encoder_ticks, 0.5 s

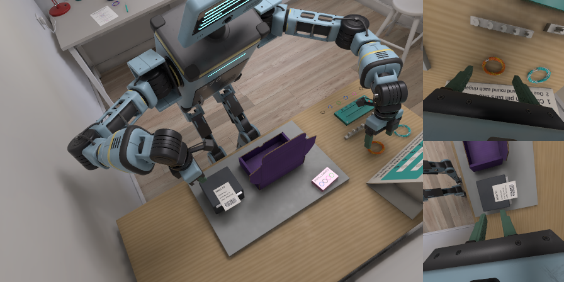R joints 133 67 -80 109 -69 99 -39, 455 -320 233, 1 22 -97, 100 -9 -1, 30. L joints 114 39 -84 73 -100 81 -152, 656 289 56, 18 -2 -98, 11 99 0, 88. Torso joints 362. Base. Camera 860 -401 975, -53 20 -82, 56 81 -17
3563,2810,1134,3286,1262,3173,1608,30,3342,2495,1087,2883,907,2968,321,88,362,0,0,2048

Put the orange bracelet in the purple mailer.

3563,2810,1134,3286,1262,3173,1609,30,3301,2477,1078,2847,888,2919,308,48,362,0,0,2048
